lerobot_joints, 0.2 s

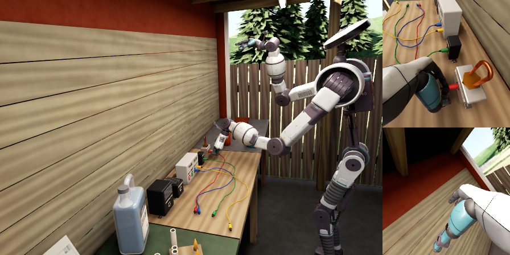R joints 75 10 -19 117 0 -90 93, 746 -80 1610, 80 56 -20, 60 -76 25, 85, tips 21 -14 152, 22 129 153, 8 54 93. L joints 43 8 -19 75 -9 -97 137, 816 230 836, 52 -15 -84, 35 -86 37, 0, tips 24 -45 134, 28 -66 136, 9 -55 89. Torso joints 555. Base. Camera -205 1795 1599, 59 -76 -28, -80 -60 -7
{"right_j1.pos": 74.7, "right_j2.pos": 10.2, "right_j3.pos": -19.1, "right_j4.pos": 116.5, "right_j5.pos": 0.3, "right_j6.pos": -90.1, "right_j7.pos": 92.9, "right_grip.pos": 72, "right_thumb_x.pos": 21.5, "right_thumb_y.pos": -13.9, "right_thumb_z.pos": 151.8, "right_index_x.pos": 21.9, "right_index_y.pos": 129.1, "right_index_z.pos": 152.5, "right_middle_x.pos": 8.5, "right_middle_y.pos": 54.4, "right_middle_z.pos": 92.9, "left_j1.pos": 43.0, "left_j2.pos": 8.2, "left_j3.pos": -19.4, "left_j4.pos": 74.5, "left_j5.pos": -8.9, "left_j6.pos": -97.5, "left_j7.pos": 136.7, "left_grip.pos": 0, "left_thumb_x.pos": 23.9, "left_thumb_y.pos": -45.1, "left_thumb_z.pos": 134.0, "left_index_x.pos": 28.0, "left_index_y.pos": -66.1, "left_index_z.pos": 136.4, "left_middle_x.pos": 8.9, "left_middle_y.pos": -54.5, "left_middle_z.pos": 89.1, "t1.pos": 554.9, "forward.pos": 0.0, "left.pos": 0.0, "turn_left.pos": 0.0}

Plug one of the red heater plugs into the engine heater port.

{"right_j1.pos": 74.2, "right_j2.pos": 10.8, "right_j3.pos": -19.0, "right_j4.pos": 117.2, "right_j5.pos": 1.2, "right_j6.pos": -90.1, "right_j7.pos": 92.9, "right_grip.pos": 66, "right_thumb_x.pos": 21.5, "right_thumb_y.pos": -10.4, "right_thumb_z.pos": 152.8, "right_index_x.pos": 21.4, "right_index_y.pos": 118.1, "right_index_z.pos": 154.5, "right_middle_x.pos": 8.8, "right_middle_y.pos": 54.6, "right_middle_z.pos": 93.5, "left_j1.pos": 42.8, "left_j2.pos": 8.2, "left_j3.pos": -19.5, "left_j4.pos": 74.8, "left_j5.pos": -9.0, "left_j6.pos": -97.5, "left_j7.pos": 136.8, "left_grip.pos": 0, "left_thumb_x.pos": 23.9, "left_thumb_y.pos": -45.7, "left_thumb_z.pos": 133.0, "left_index_x.pos": 27.5, "left_index_y.pos": -66.1, "left_index_z.pos": 135.4, "left_middle_x.pos": 8.9, "left_middle_y.pos": -54.5, "left_middle_z.pos": 89.6, "t1.pos": 554.9, "forward.pos": 0.1, "left.pos": 0.0, "turn_left.pos": 0.0}
